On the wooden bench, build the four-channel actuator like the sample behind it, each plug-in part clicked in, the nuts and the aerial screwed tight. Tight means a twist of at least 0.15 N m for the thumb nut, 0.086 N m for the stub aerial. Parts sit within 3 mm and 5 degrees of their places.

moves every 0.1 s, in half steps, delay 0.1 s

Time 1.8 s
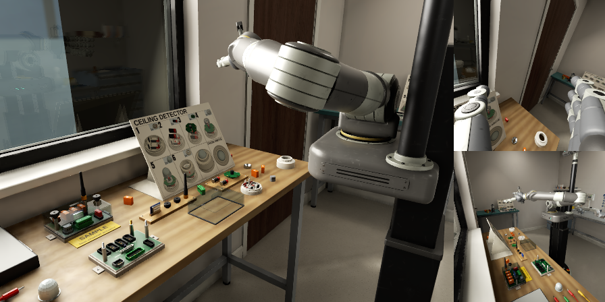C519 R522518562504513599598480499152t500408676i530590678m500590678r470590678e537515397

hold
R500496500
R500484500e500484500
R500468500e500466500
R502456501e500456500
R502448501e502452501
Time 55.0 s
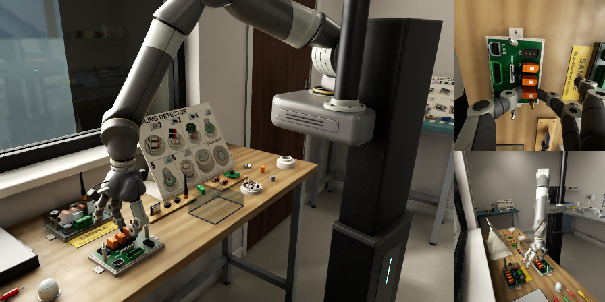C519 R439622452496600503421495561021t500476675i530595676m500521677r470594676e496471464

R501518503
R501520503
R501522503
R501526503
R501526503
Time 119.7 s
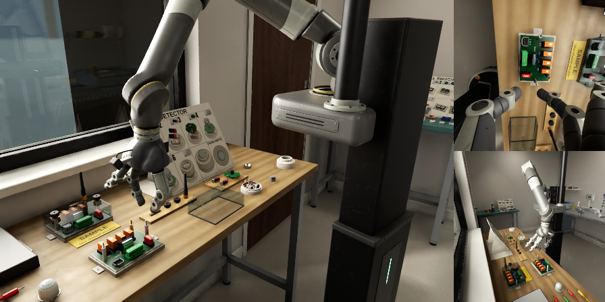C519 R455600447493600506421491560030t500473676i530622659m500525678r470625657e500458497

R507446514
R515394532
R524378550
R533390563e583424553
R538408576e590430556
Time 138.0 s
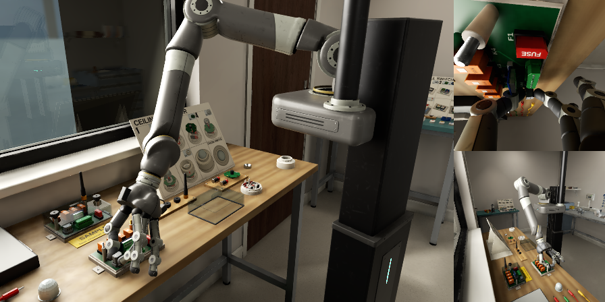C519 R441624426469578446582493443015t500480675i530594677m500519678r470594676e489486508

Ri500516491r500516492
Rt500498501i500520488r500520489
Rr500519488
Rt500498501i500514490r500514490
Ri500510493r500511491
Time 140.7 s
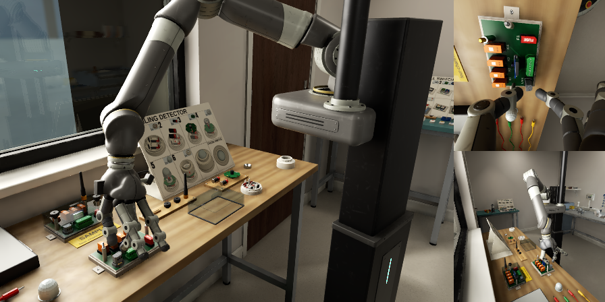C519 R441614427496598481580491441023t500476676i530624657m500522678r470625657e491474487

R498496499514500490500
R500500500505500496500
R502500501
hold
hold
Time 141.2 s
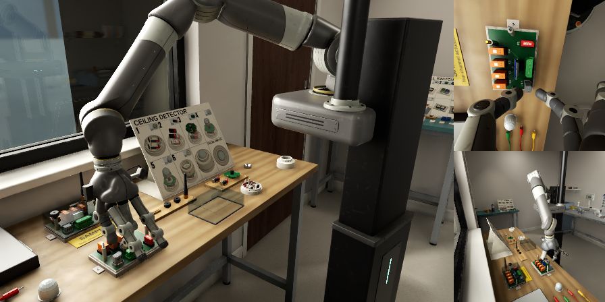C519 R441614427505600492579491440023t500476676i530624657m500522678r470625657e491476480

hold
R501508506483500515500e499494552
R503518507464500529500e500494601
R504520505461500529500e500504594
R503520499467500524500e499510562
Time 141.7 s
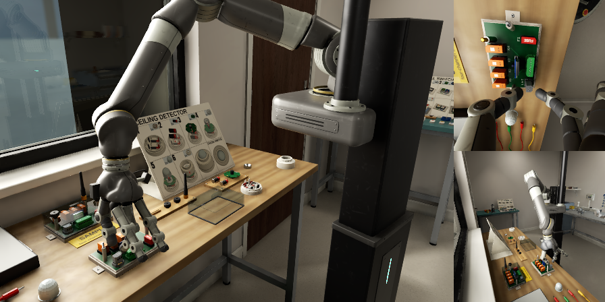C519 R441615427498599484580492441023t500476676i530624657m500522678r470625657e491475490

R502524494477500516500e497514534
R501524496486500510500e494518516
R498518499e495516504
R497514501e496512499
R498510499e497508498
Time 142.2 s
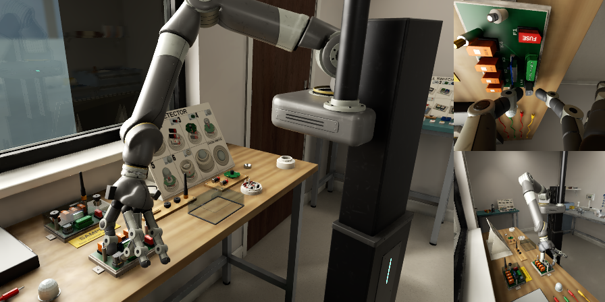C519 R441621426482591463581492442023t500476676i530624657m500522678r470625657e490479498

Rt500503501m500495500e498504499
Rt500504501m500494500
R500500500t500504500
Rt500505500m500494500
Rt500506500m500494500
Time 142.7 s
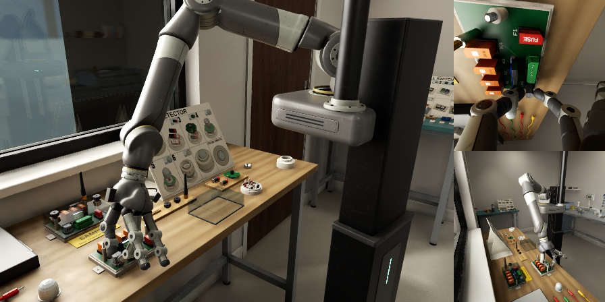C519 R441622426482591463581492442015t500479676i530624657m500517679r470625657e489480498

R500500500t500501500m500498499
Rt500512494i500497503m500479490r500497502
Rt500524487i500493506m500461477r500494505
Rt500533481i500493506m500451466r500493506
Ri500492506r500492506
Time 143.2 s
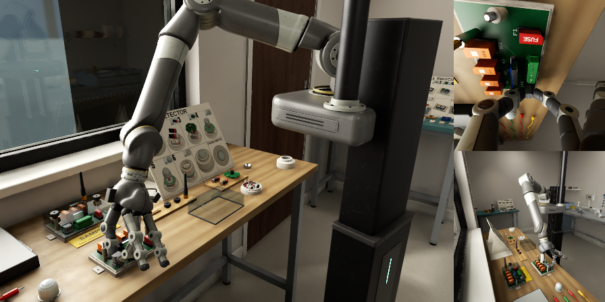C519 R441623426482591463581492442009t500483675i530622659m500515678r470622659e489480498

Ri500492506m500451467r500492506
Ri500492506r500492506
Ri500492505r500492505
Rt500531483i500492505r500492505
Ri500493504r500492505
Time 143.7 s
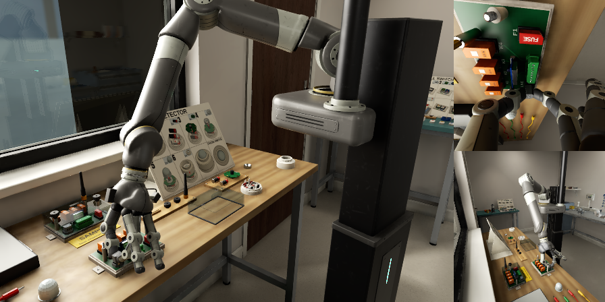C519 R441623426482591463581492442007t500484674i530612668m500515678r470612667e489480498

Ri500492504r500492505
Rr500492504
Ri500494503
Ri500494503
R502500501497500501500r500496501
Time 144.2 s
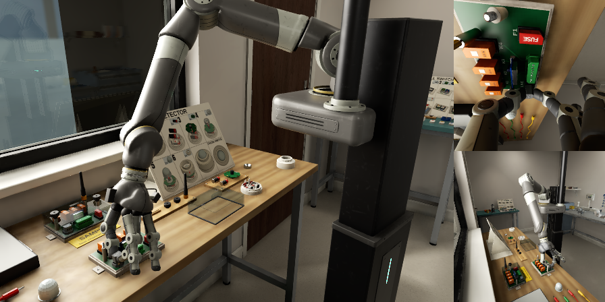C519 R441623426482591463581492442007t500484674i530600674m500515678r470598675e489480498

R502500501492500504500
R502502504489500509500
R502504504
R502506501496500502500
R500508500
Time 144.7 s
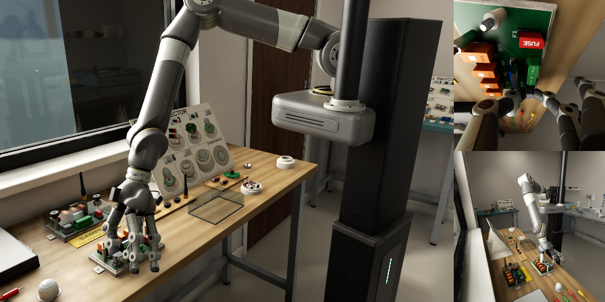C519 R441623426478588458582493443007t500484674i530595676m500515678r470594676e490480499

R500510500
R500512500
R500514500
hold
hold
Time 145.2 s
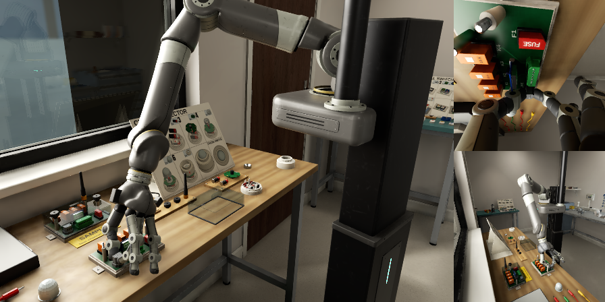C519 R441624426477587456582492443007t500484674i530595676m500515678r470594676e489481500

hold
R499516497
R499520497
R499522497
R499524497502500497500
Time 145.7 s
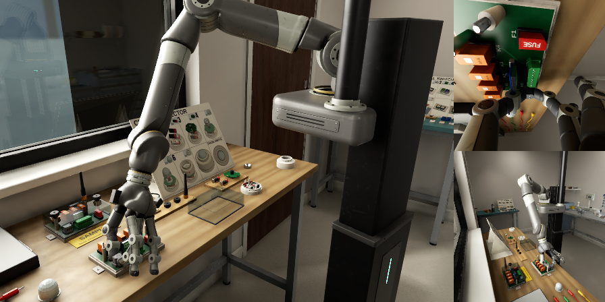C519 R441624426477587456582493443007t500485674i530595676m500515677r470594676e489482499

hold
hold
hold
R499512497
R501506498
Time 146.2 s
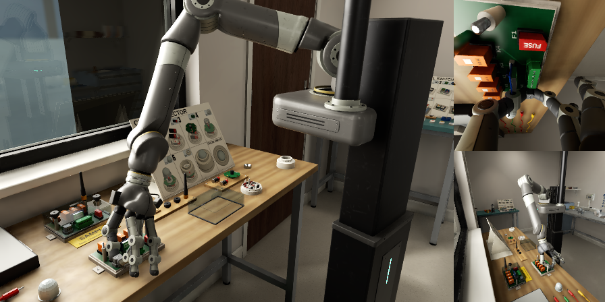C519 R441625426478588457582492443007t500485674i530595676m500515678r470594676e489482499

R501502498500500500500
R500498500
hold
R500498500
hold
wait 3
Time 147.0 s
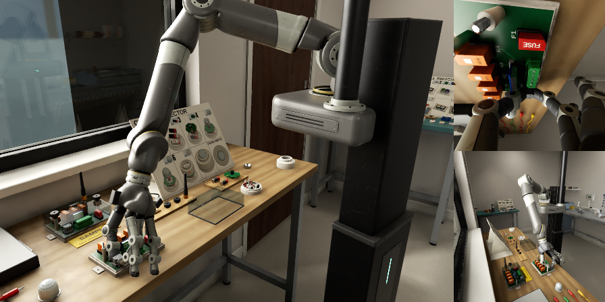C519 R441625426478588457582492443007t500484674i530595676m500515678r470594676e489482499

R498498499
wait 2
Rt500516493m500473487
R500498500500502500500t500499500m500499500
Rt500498500m500501500
Rt500498500m500502500
Rt500497500m500503500
Ri500502499m500503500r500502499
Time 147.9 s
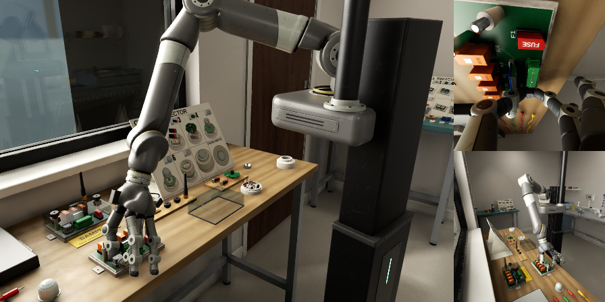C519 R441624426478588458581492442014t500481675i530595676m500518678r470594676e489481499

R500496500t500497500i500504498m500503500r500504498
R502490501501498498500t500499500i500512494r500512494
R502486501504498498500t500498501i500517490r500516492
R502484501505500496500t500498501i500516490r500520488
R501484498505500496500i500515489
R499488502504500498500i500513490r500513491
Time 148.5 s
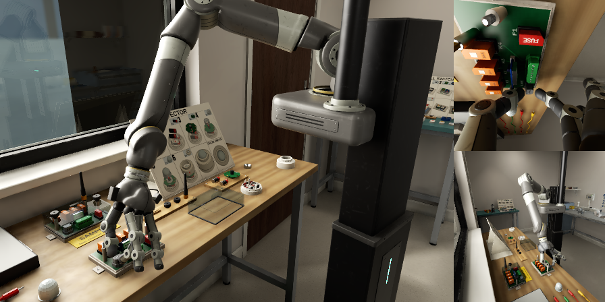C519 R441622426479589459581492443019t500478675i530608669m500521679r470607670e490479499

R499494502r500509493
R500498500501500498500t500499500i500506495
hold
hold
hold
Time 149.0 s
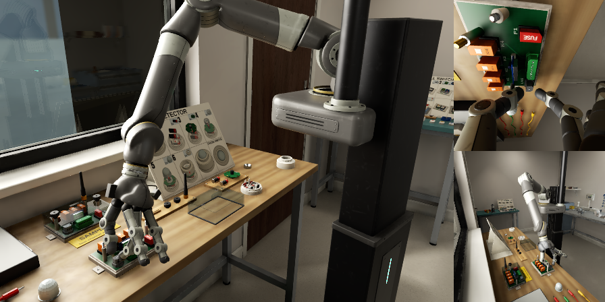C519 R441620426481590461581492442021t500477675i530624657m500521679r470624658e490478500

Rt500499501
hold
R502502501t500498501
hold
R501500498t500499500
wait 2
R500494500
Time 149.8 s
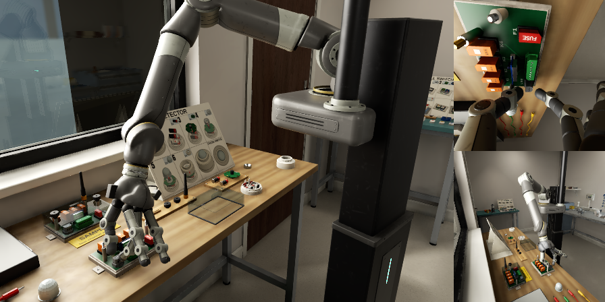C519 R441620426481590461581492442022t500476676i530624657m500521679r470624658e490478499

R500488500t500497500m500504500
R501478503t500487499m500512499
R506474506500504500500t500480499m500516500r500501499
R524470526499512504500t500480499m500513500
R548468544501520510500t500484499
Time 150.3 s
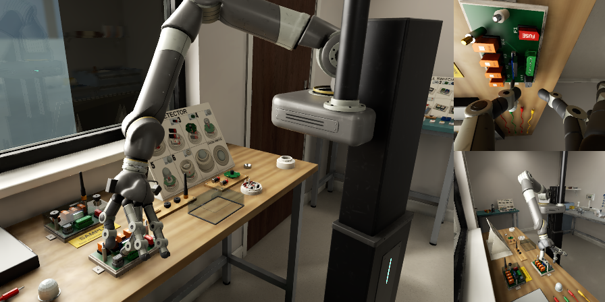C519 R441616427481590461580492441039t500468675i530624657m500530678r470624657e492475500

R558468551501526513500t500497500e552402390
R556476549503528514500t500503501e550430394
R553486554506528513500t500505501
R559488556508530510500
R575488565509536501500
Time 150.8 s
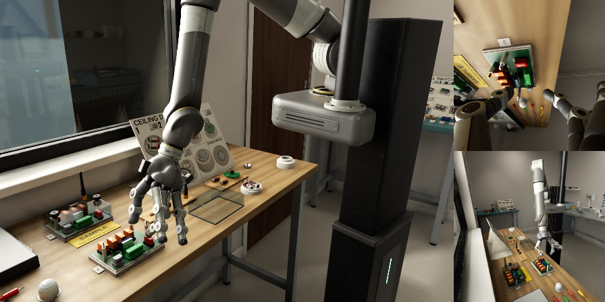C519 R455609440463587469565501424056t500458676i530624657m500537678r470625657e504454475

R586488572511542491500
R585490574507546478500
R580492571504548469500
R571492569503548463500
R560492564501548460500
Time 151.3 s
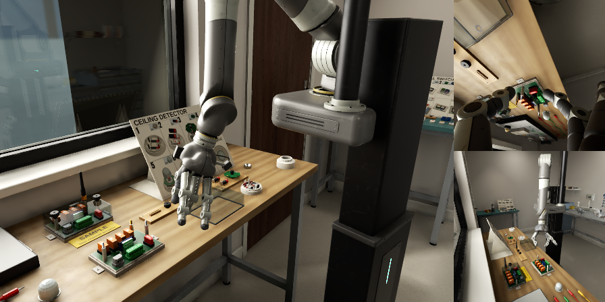C519 R476606459465593489531501405054t500460676i530624657m500537678r470625657e514444468

R548494558500548461500
R535496562497552464500
R531496576495562472500
R530494592493568481500
R531496605493566488500
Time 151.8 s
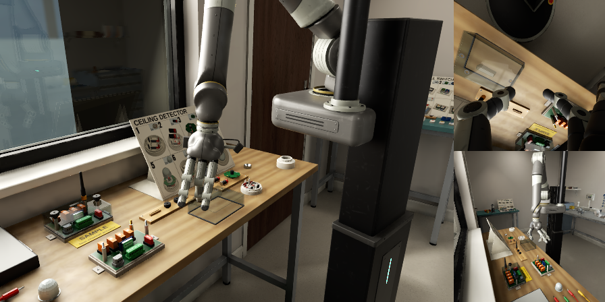C519 R488604476491600497487496401054t500460676i530624657m500537678r470625657e516439484

R531504598497554493500
R531516576501536496500
R525522548502520497500
R513520523
R503514507500502500500
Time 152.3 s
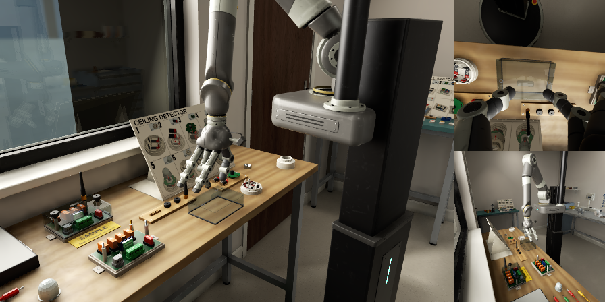C519 R497607501498600497440496420054t500460676i530624657m500537678r470625657e516440503

hold
R498502499
hold
hold
hold
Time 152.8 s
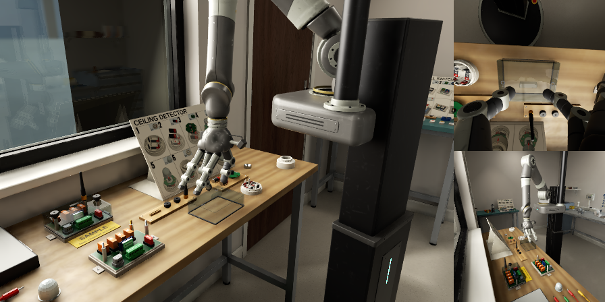C519 R498609501498600497439496421054t500460676i530624657m500537678r470625657e514442504

R500514500
R500530500
R500534500
R500530500502500501500
R502522501
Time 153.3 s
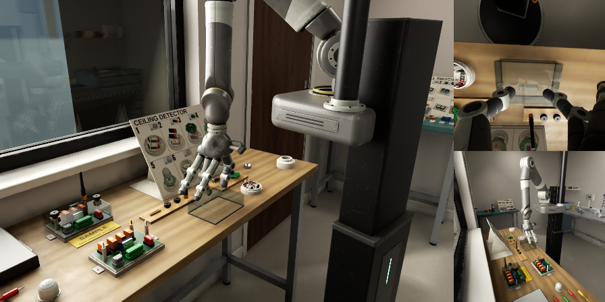C519 R497614501498600497439496421054t500460676i530624657m500537678r470625657e510446505

R500516500t500504500m500495500
R500510500t500505500
Rt500505500m500494500
Rt500505500m500495500
Rt500505500m500495500
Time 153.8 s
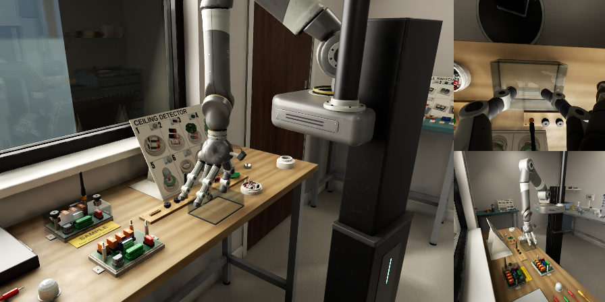C519 R497618502498600497439497421048t500463676i530624657m500534678r470625657e507450505

Rt500505500m500495500
Rt500503500m500495499
Rt500509497i500495504m500485495r500495505
R500502500t500515495i500493506m500476491r500493506
Rt500517494i500493506m500473490r500493506
Rt500518495i500492506m500473490r500492506
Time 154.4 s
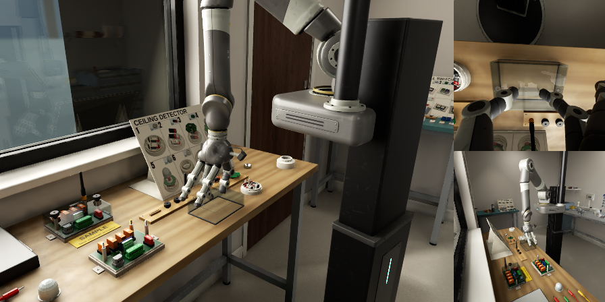C519 R497618501498600498439497421039t500467676i530621660m500529678r470621660e507450505

Rt500517495i500492506r500492506
Ri500492506r500492506
R500498500i500492505r500492505
R500484500i500492505r500492505
R497466498i500492505r500492505
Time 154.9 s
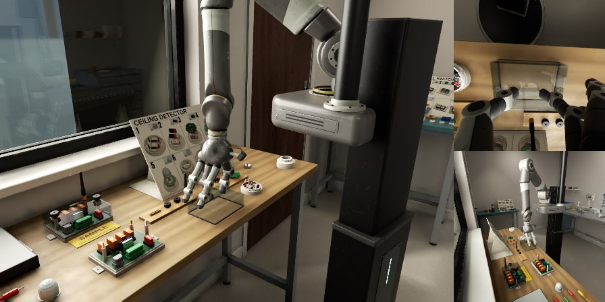C519 R497618501498600498439497421038t500468675i530610669m500529678r470610668e507450505

R486436486i500492505r500492505
R472416469i500493504
R452418446
R434436427
R420458418
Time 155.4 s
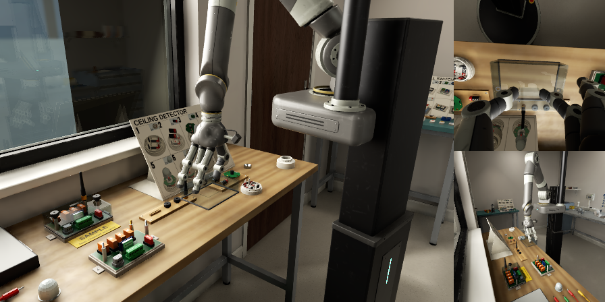C519 R491601495497600497439496421038t500468675i530599675m500529678r470600675e519436496

R416474413
R418486411e485518430
R418492411e480526433
R416498410e476534443
R415502412e473538446
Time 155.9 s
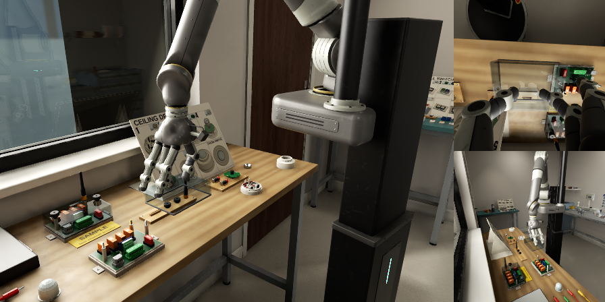C519 R469594471498600498439497421038t500468675i530598675m500529678r470599675e518438476

R416502413e472544448
R418504414e472546452
R427508422e473548458
R440512436
R463516461
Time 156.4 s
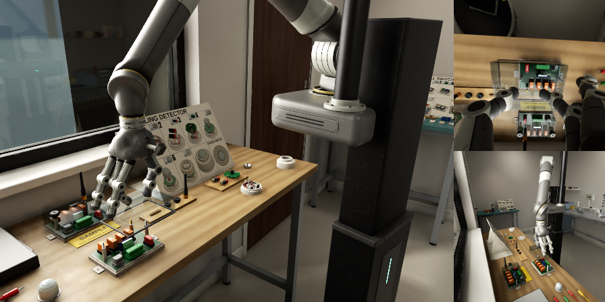C519 R446595447498600498439497421038t500468675i530598675m500529678r470599675e510450462

R484516484
R495510497
hold
hold
hold
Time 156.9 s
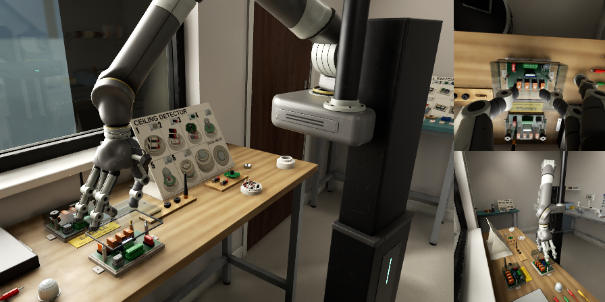C519 R441599441498600498439497421038t500468675i530598675m500529678r470599675e507456458

hold
R501506503498500499500
R501514503
R499524502499500497500
R500534500
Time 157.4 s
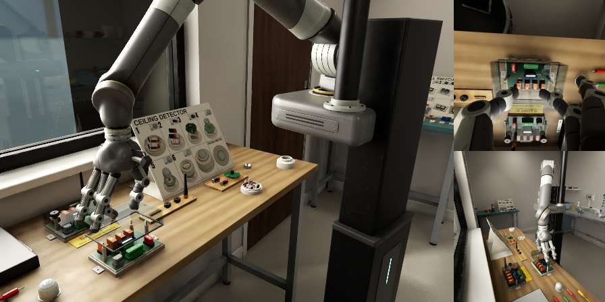C519 R441601442498600497439496421038t500468675i530598675m500529678r470599675e506457459

R502538501500500500500
R501536503
R502530501
R500524500
R500520500
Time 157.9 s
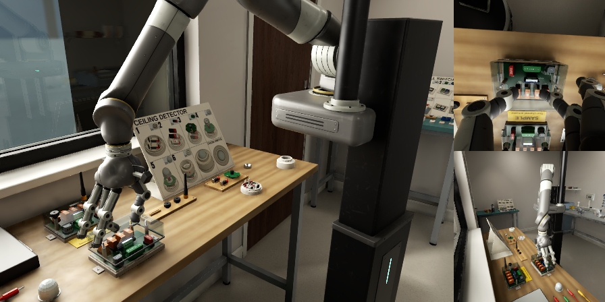C519 R441611442499600497439497421038t500468675i530598675m500529678r470599675e502464459

R500516500
R500514500
R500512500
R502508501
R502504501
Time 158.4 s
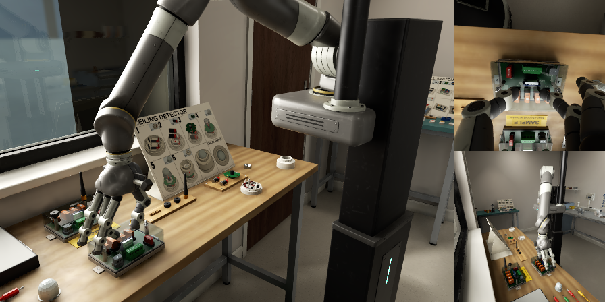C519 R441615442499600497439497421038t500468675i530598675m500529678r470599675e500467458

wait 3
Rt500509498i500499500m500486496
R502500501500502500500t500500499i500501500m500499500
Rt500498500i500501500m500501500
Rt500497500m500502500
Rt500496500i500499500m500503500
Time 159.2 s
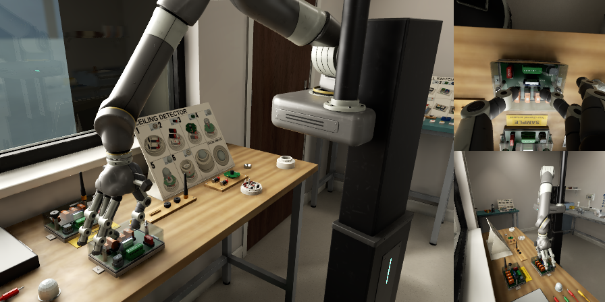C519 R441615442499600497439497421040t500467675i530599675m500530678r470599675e500467458

R502498501t500495500i500507496m500505500r500507496
R500490500t500494501i500513492m500505500r500514491
R502482504499500502500t500500501i500516490m500501500r500514491
R510474528497506508500t500502501i500514490m500498500r500514491
R518472553496514517500i500513490r500513490
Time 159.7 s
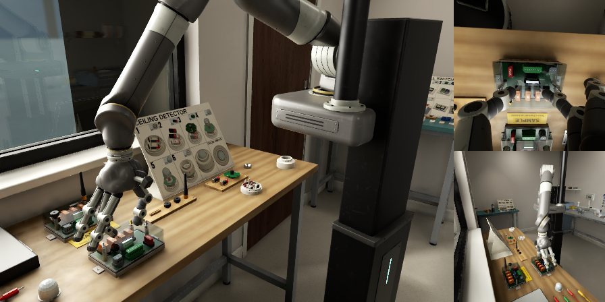C519 R441612443498600496438496422051t500462676i530612667m500536678r470612667e501465459

R522480568493520524500t500502500i500510492r500510492
R526492573493524532500i500507494
R528498581493530532500r500505496
R530498595493538522500
R530500607492546509500i500501499
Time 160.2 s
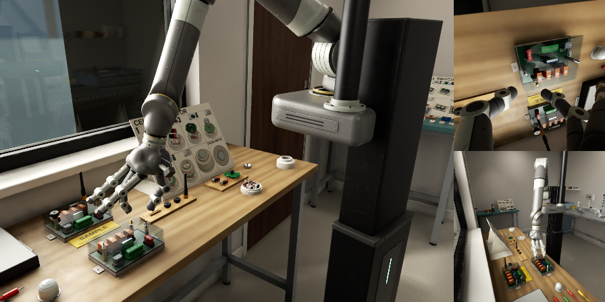C519 R447609463472596494425474439046t500464676i530624658m500533678r470623658e505452472

R529502611493548493500
R527506607494544477500
R525512603497540464500
R523520592498534463500e479528496
R515532570498524474500e473536504
